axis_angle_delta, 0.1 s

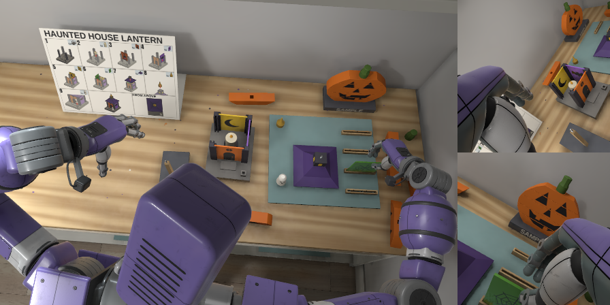R 566 -460 141, 4 18 -98, 98 20 8, 17, tips 15 31 125, 24 62 125, 7 63 126, -10 40 66. L 351 180 411, 0 0 -100, -91 42 0, 96, tips 15 12 123, 21 -106 124, 4 -106 125, -13 -107 122. Base. Camera 111 -113 1146, 36 8 -93, 20 -98 0

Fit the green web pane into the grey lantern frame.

right position: 0.1 0.1 -2.0; rotation: 0.31 -0.95 0.04 0.5; gripper: 1.7; thumb: 0.0 0.0 0.0; index: 0.0 0.0 0.0; ring: 0.0 0.0 0.0
left position: 0.0 0.0 0.0
base: 0.0 0.0 0.0
